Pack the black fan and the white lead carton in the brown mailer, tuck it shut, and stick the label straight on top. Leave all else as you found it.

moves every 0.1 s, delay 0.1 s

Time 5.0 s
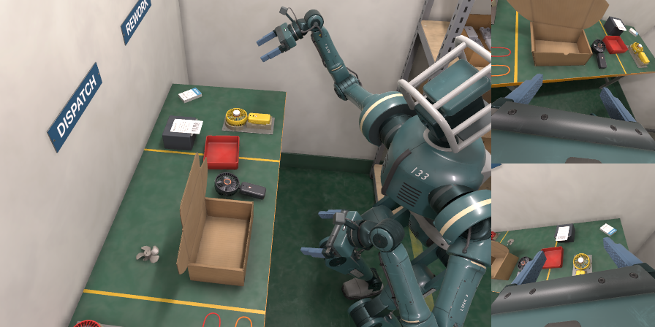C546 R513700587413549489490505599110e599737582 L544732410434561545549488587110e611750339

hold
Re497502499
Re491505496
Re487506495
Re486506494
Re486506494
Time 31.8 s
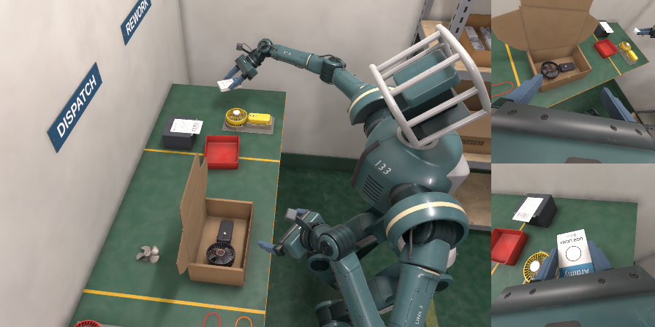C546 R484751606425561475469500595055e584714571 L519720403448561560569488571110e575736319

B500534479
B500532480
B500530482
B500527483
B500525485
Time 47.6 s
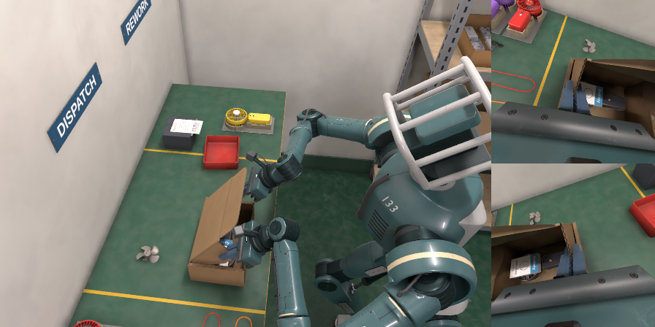C546 R491749456426566511517503599003e557730519 L484750402426567510510497599003e533731323

R503512499500499499500 L503511501
L501506501499501499500
hold
L500502501
hold
R499503500500499498490 L500502501499500499519
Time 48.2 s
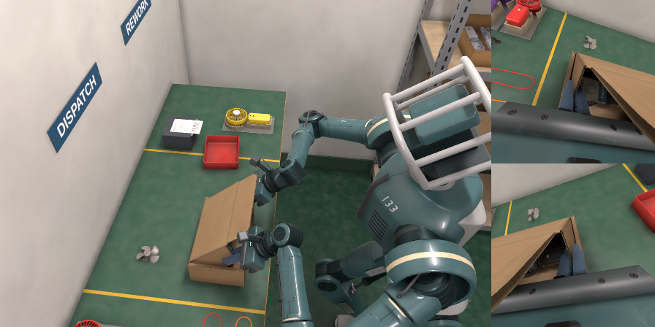C546 R492752456425566510516503599002e558731519 L485753402426566510511498599003e534733323

hold
hold
hold
L500499500
L503497499
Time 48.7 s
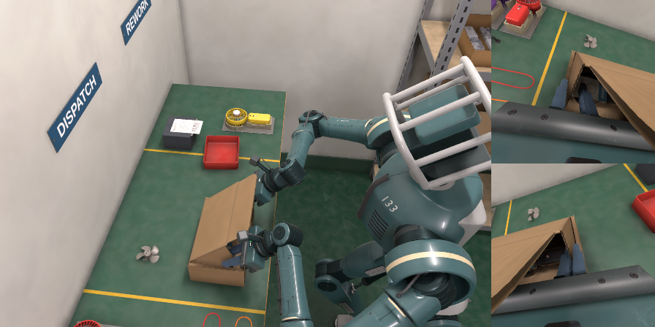C546 R492752456426566510516503599002e558731519 L485753402426567509511498599022e534733323

L508493499
L514487497
L518482494e497485493
L516483486e500479483
L509486477e507482475
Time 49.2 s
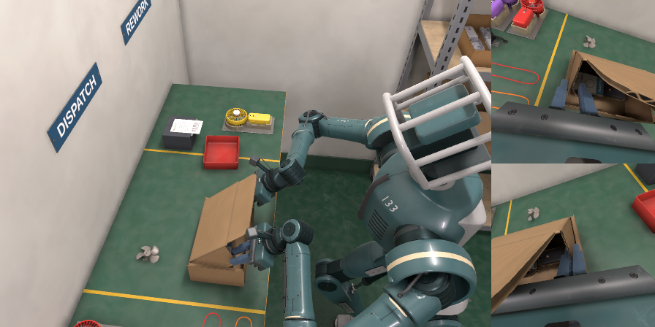C546 R492752456426566510516503599002e558731519 L493746399426567510511498599022e533727320

L496491469500501500500
L484493468500503500500
L480488476501507501500
L480479489501512501500
L485467504501518502500
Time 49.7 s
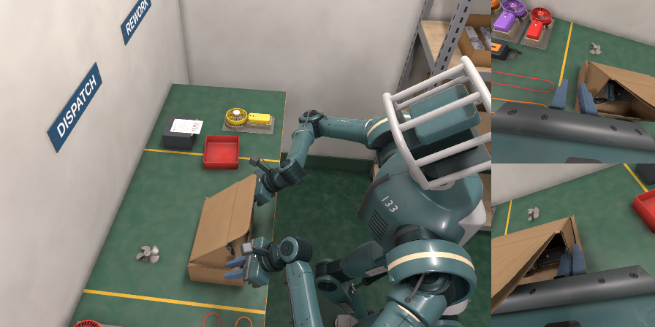C546 R492752456426566510516503599002e558731519 L486739386427566518522497598022e542720304

L492459516501522503500
L497457524501525504500
L500460530501525504478
L504469537501523503500
L508479544501522503500
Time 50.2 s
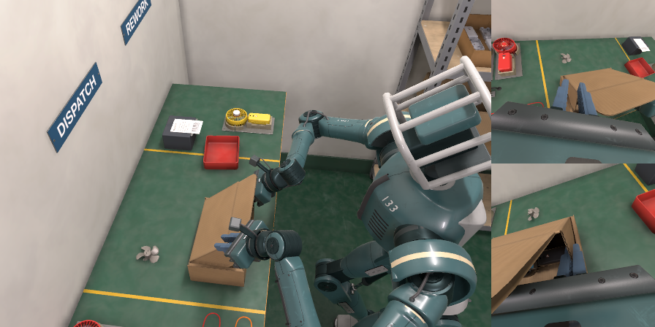C546 R492752456426566510516503599002e558731519 L485718400438561549561498579010e539713306

L511491549501519503500
L512498553501517502500
L513503553501516502500
R500503500 L514505547501514502500
L514507535501510501500
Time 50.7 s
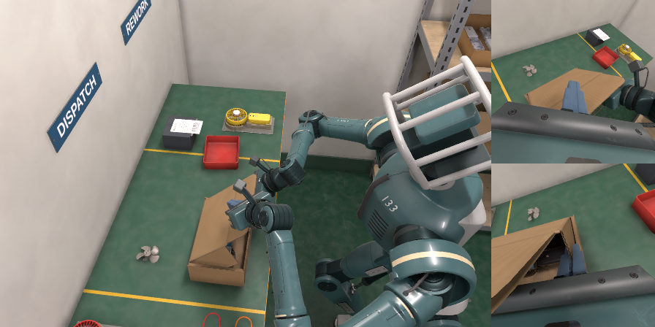C546 R492752456426566510516503599002e558731519 L491716424453559566582500558000e530714318

R500503500500500499520 L513508523501507501500
L510509511
L507508503
R502499500 L504505500
R505496499
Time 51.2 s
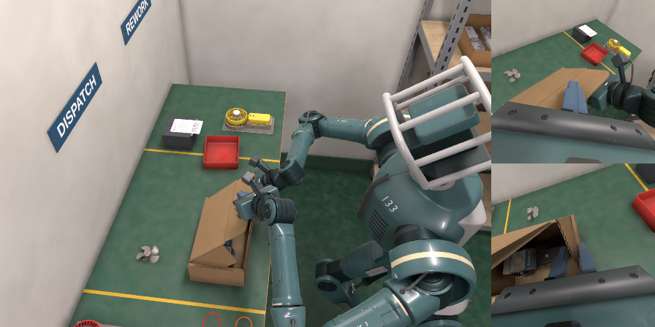C546 R492753455426567510516503599022e558731519 L497720433458557571586501550000e528718325

R512489499
R518484500 L500501500
R520482506e501484509
R517484514e507480517
R507489526e518484524
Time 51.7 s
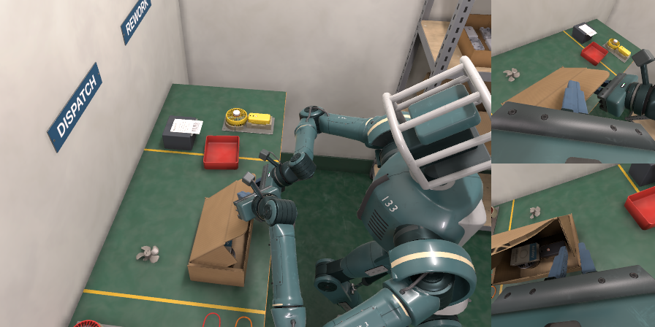C546 R501745458426566510516503599022e559726523 L497721433458557571586500550000e528718325

R496495535500500499500e526488528 L501502500
R482500538500500497500 L504504499
R470502533500499495500 L508508499
R459503523500499492500 L512513498
R454505512499499489500 L516518498
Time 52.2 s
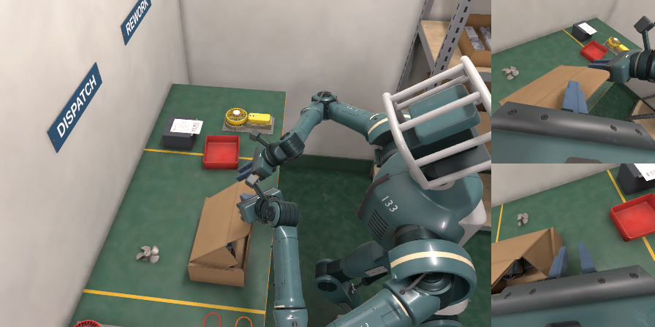C546 R492744474430571509515502599022e568721532 L499723432458557570586501551000e528719324

R452508501499499486500 L518523498500501500500
R453511491499499485540 L519526498
R457514480499499486540 L518527498
R461517472499499487540 L516528498
R468517465499499488540 L514529498
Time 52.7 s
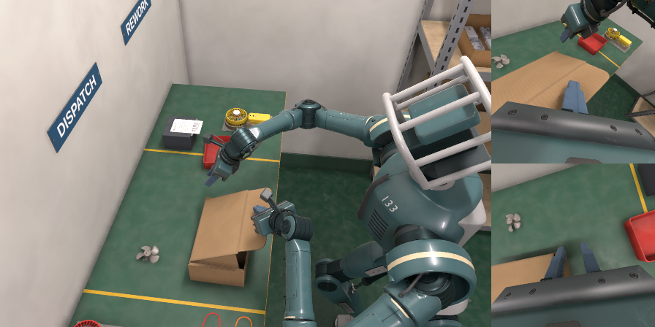C546 R465751469452588506514501599039e548719514 L510737431459557571587501550000e534728320

R475515458500500490540 L512529499e510514495
R484513452500500494500 L511530499e510514495
R491510449500499497500 L509530499e511515496
R497510453 L507527499
R501510461 L505521499
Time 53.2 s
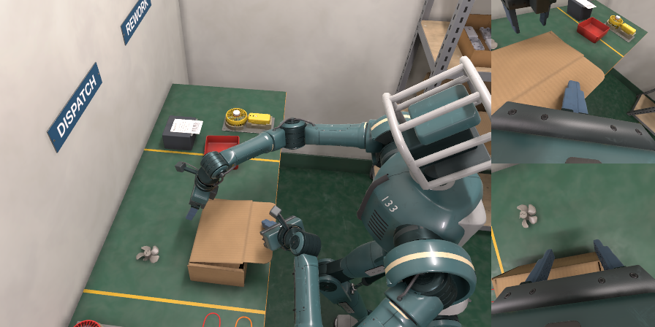C546 R457757448462592504513501599079e537718493 L515752430459557571587500550000e538735318

R504511474500500500500 L502514499
R505511485 L501508500
R504508494
R503505497
R502502499
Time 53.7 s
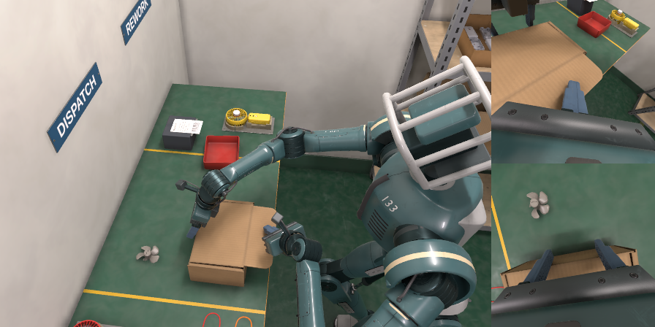C546 R459762437462592505513500599079e536720484 L516757430459557571587500550000e541739317

hold
hold
hold
L500504500
L500508500
L499513499
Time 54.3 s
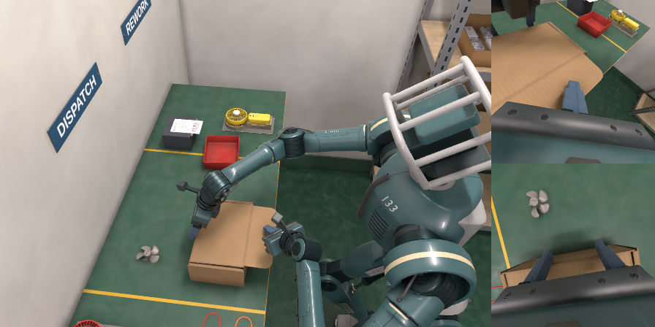C546 R459762437462592504513500599079e536720484 L516757430459557571587500550000e541739317

L498516499500499499500
L497519500
R499501500 L495519501
L492517501
L491515501
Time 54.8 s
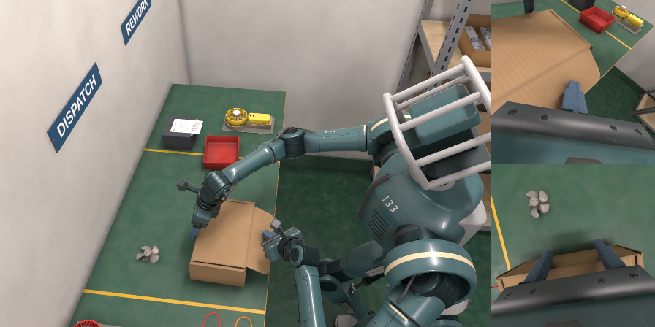C546 R459762437462592505513500599079e536720484 L514765430459557571586500550000e544743317

L490514501
L490513501
L490510501e495497503
L490506501
L490501501
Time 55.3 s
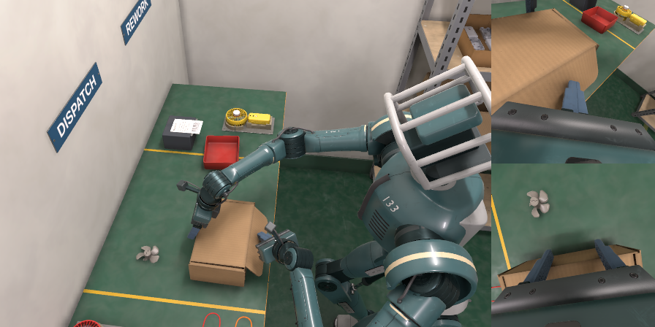C546 R459762437462592505513500599079e536720484 L511766431459556572587500550000e543741317

L490495501
R501500500500500499500 L489487501
L490480500
L490478500
R502501499 L490479500
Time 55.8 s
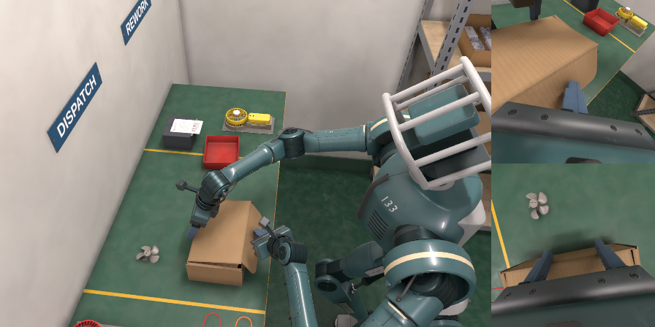C546 R458762438462592505514501599080e536720484 L508761431460558571587499550000e539737318

L489479501
L488480501
L488482501
L488483501
L488486501e493488502
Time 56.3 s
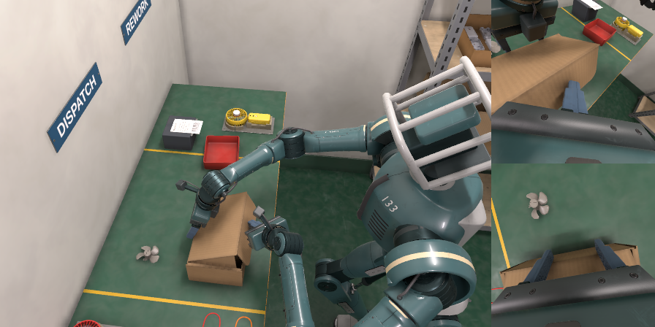C546 R458762438462592505514501599079e536720484 L504752432460558571587499550000e536733319

L488491501
L491499500
L494506500
L497513499
L499517499
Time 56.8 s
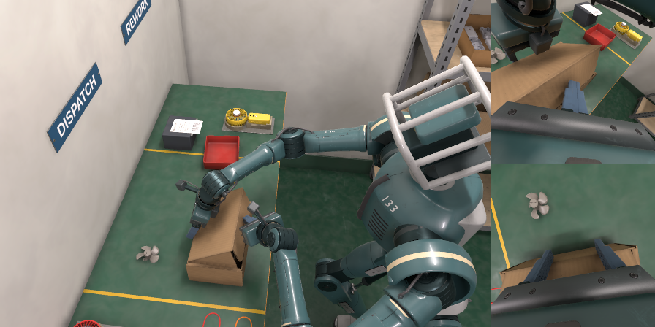C546 R459762438462592505514500599079e536720484 L500749432459557571587500550000e535731320

L502518499
L503517499
L502514499
L501510499
L500506499
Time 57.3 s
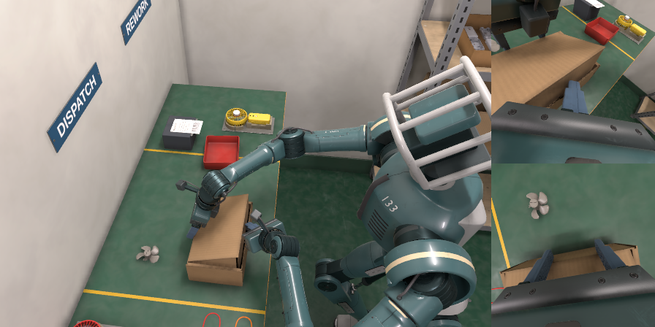C546 R459762438462592505514500599079e536720484 L502756432459557571587500550000e537735319

hold
hold
hold
L501500499
L504499498
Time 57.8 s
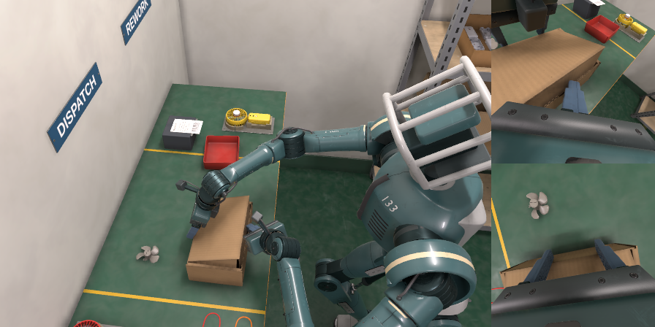C546 R459762438462592505514501599079e536720484 L503758432459557571587500550000e538736319

L508493498
R500499500 L512484499
R498493501 L509471500
R494486503501499500500 L503461500e488479502
R489478510502497501500 L493460501e486475504
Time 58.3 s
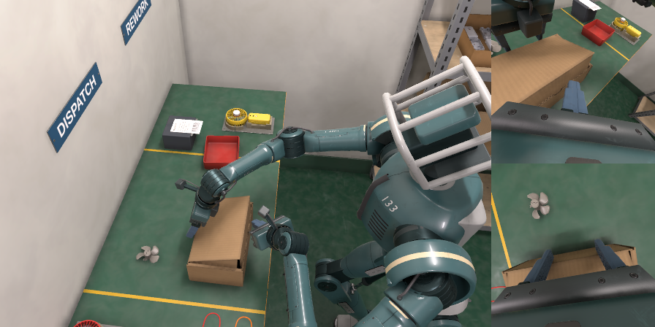C546 R458759438463593505513500599079e535718484 L507746431459557571586500551000e536731319

R484473519504495502460 L484467502
R480472531507492503460 L474480504
R478473539509489503460 L470496504
R480477545510487504462 L475512503
R485482546510486505500 L486523501
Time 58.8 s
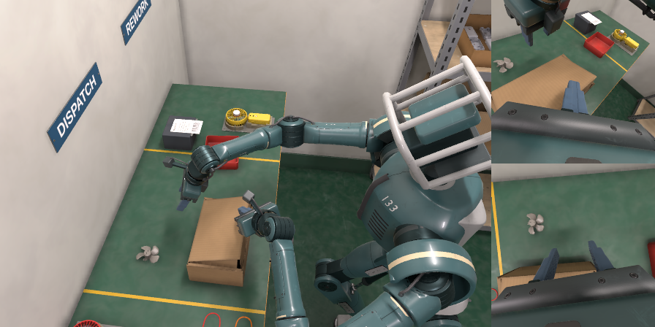C546 R448745455457590510496487599048e535708489 L495739433459558571586500550000e531726322

R493493549511485505500 L496530500
R501502550512484505500 L502532499
R507510552513484505500 L504530499
R509512552513483506500 L504527499e507511498
R509514553513483506500 L503523499e505508498
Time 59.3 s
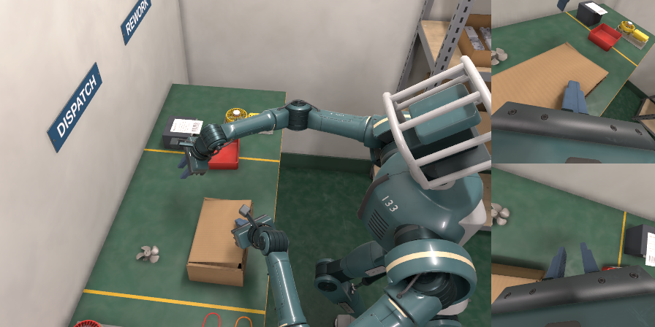C546 R449746483444582515470463588028e544711511 L495755433459557571586500550000e535734321

R510514553513483505500 L503518500
R510513553513483505500 L502511500
R510512553513483505500 L501506500
R510513551513483505500
R510514551513483505500
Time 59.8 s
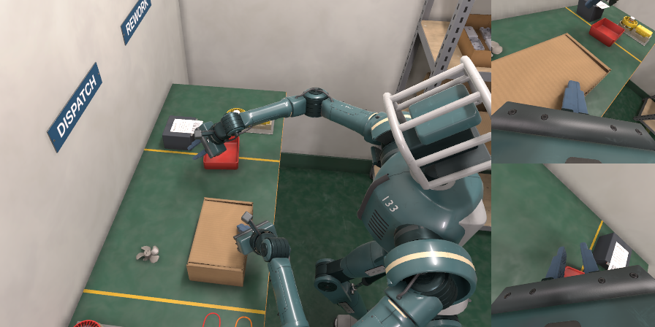C546 R454752509433573515452442566028e558713527 L496759433458556571586500550000e537736321

R509513551513483506500
R509513552513482506500
R510513552513482505500
R510513550513483505500
R509511544511485505500
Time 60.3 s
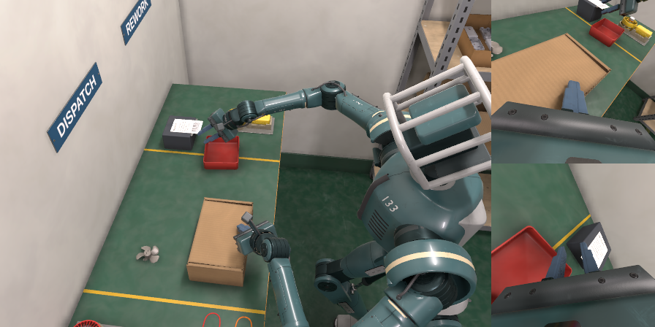C546 R460760539421561507443423528028e578714540 L496759433458556571586500550000e537736321

R508510538510487504500
R506508533509489503500
R504506524507491503500
R503504515505494502500
R501502507
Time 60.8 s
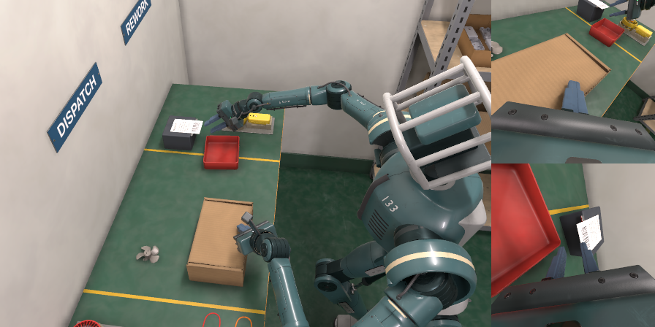C546 R464763555417556501444417507028e582717541 L496759433458556571586500550000e537736321

hold
hold
hold
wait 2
R499502499
hold
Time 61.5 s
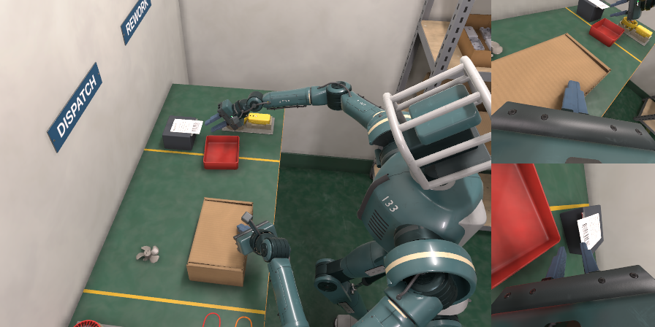C546 R464764555417556501444417506028e581717541 L496759433458556571586500550000e537736321

hold
hold
R495501499 L500499500
R489501499 L499492499
R482501498499501500500 L493481493499503500500
R479500499 L486476485500506500500
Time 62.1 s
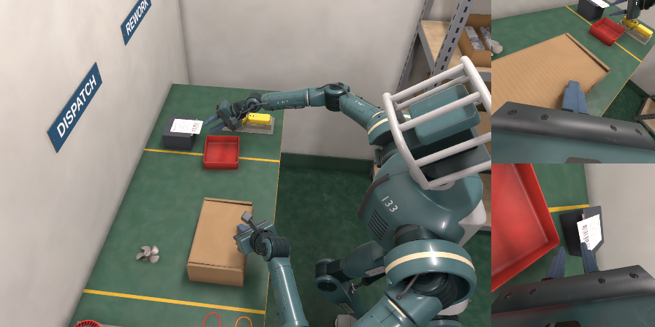C546 R461764554417556501444417506028e577718538 L496757432459558571587500550000e536733320

R479499499 L477480474500510500500
R482500500 L470484466500513500500
R488500501 L466485462500514500500
R494500501 L468486464500514500500
L476489472500512500500
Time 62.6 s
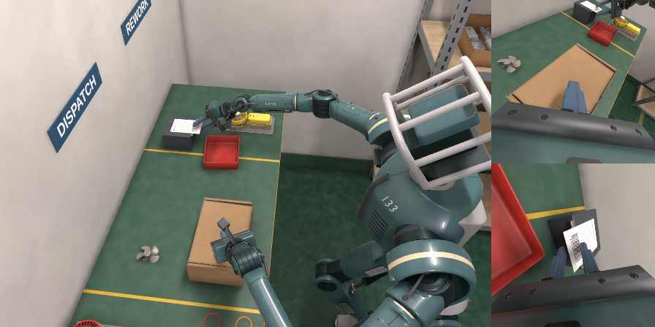C546 R452764554417556501444417507028e568720533 L481747416475558577595500531000e537721311

L484492481501509500500
R500498500 L493497491
R500495500500500501492 L498499497500501501500
R500492500 L500500500
R500491501500500500492
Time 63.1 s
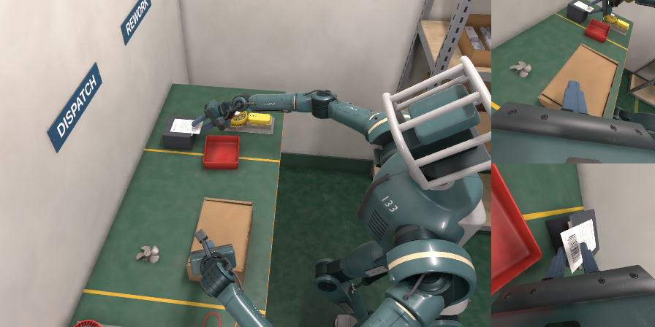C546 R451763554417556501445417507027e568720533 L475744409483557580598500521000e537721311

R500492500500500500492
R500494500
R500497500500500500495
hold
R500500500500500500497
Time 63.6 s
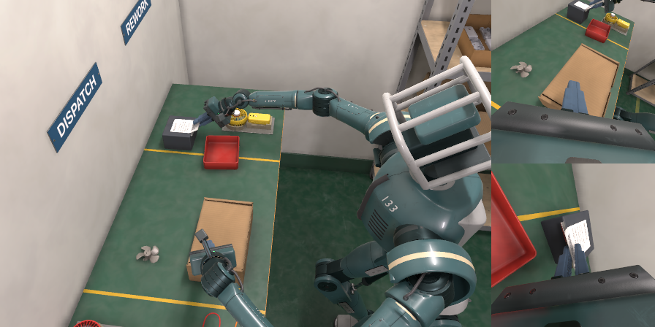C546 R451759555417555501445417507003e569718534 L475744409482557580598500521000e537721311

hold
hold
R500497500
R501493500
R502486500
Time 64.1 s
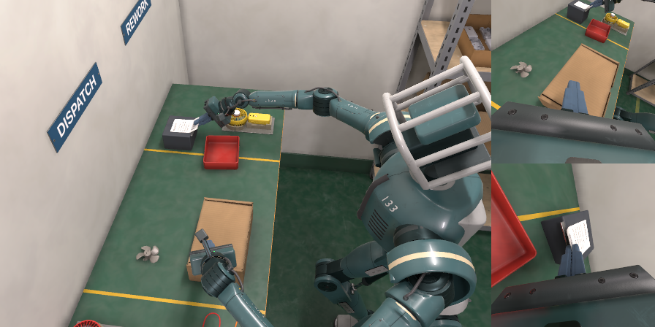C546 R451758554417555501445417507000e569717534 L475744409482557580598500521000e537721311

R504480500e506486507
R505472499
R507467498
R510466493
R511468486
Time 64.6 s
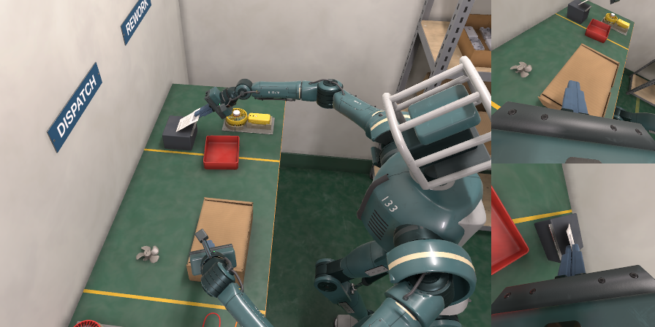C546 R454745554417555501445417507000e574709539 L475744409482557580598500521000e537722311

R511476475501501499500
R510484465
R510492456
R511498451
R512501448
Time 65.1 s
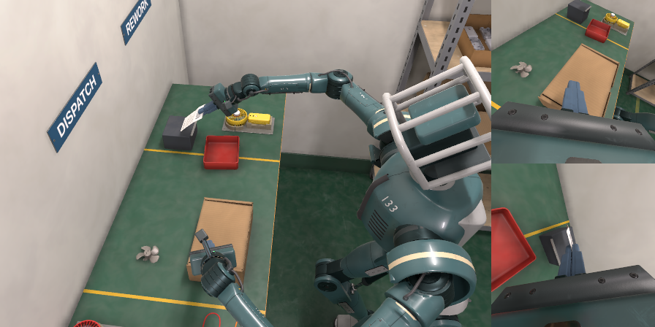C546 R460735536417556502444417507000e581705542 L475744409482557580598500521000e537722311

R511501448
R511500448
R511501448
R512501448
R512500448
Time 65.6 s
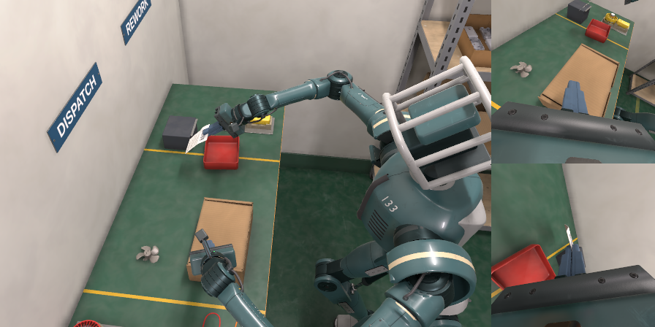C546 R466736507417556502444417507000e577707541 L475744409482557580598500521000e537721311

R511500449e481500490
R511501448
R511500448
R512501448500501500500
R512501448
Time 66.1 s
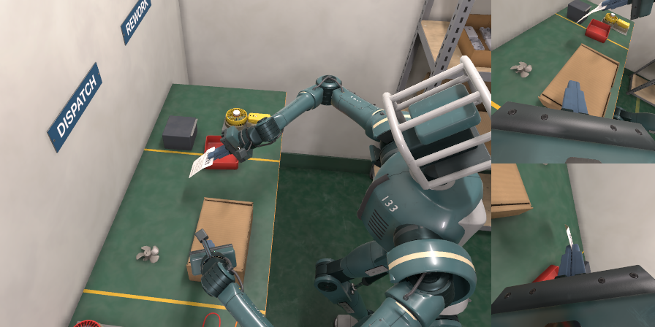C546 R472736479417556502444417507000e565708533 L475744409482557580598500521000e537721311

R512501448
R511500448e470501473
R511500448
R511500448
R512501449
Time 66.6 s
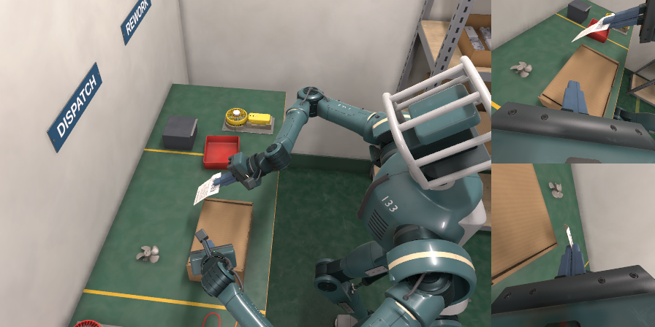C546 R478736451417556503444417508000e548710517 L475744409482557580598500521000e537721311

R510501455
R508500462500500501500
R506500473
R504500484
R502500493
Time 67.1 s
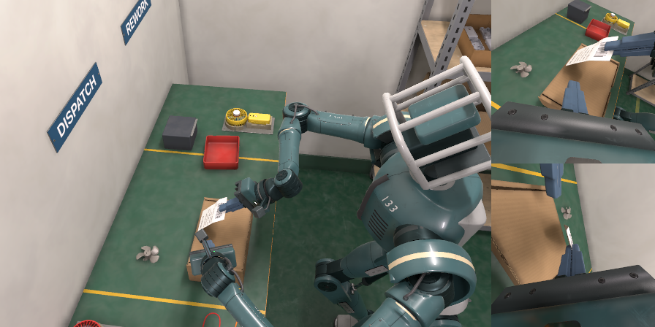C546 R482736430417555503445417508000e540711502 L475744409482557580598500521000e537721311

hold
hold
hold
hold
hold
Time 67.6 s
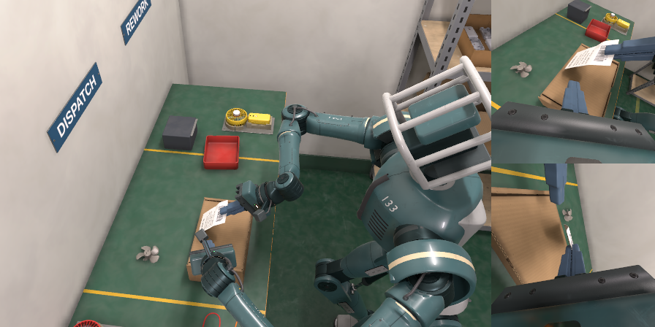C546 R483736429417555503445417508000e540711502 L475744409482557580598500521000e537721311

R500500501
hold
hold
hold
R501503499
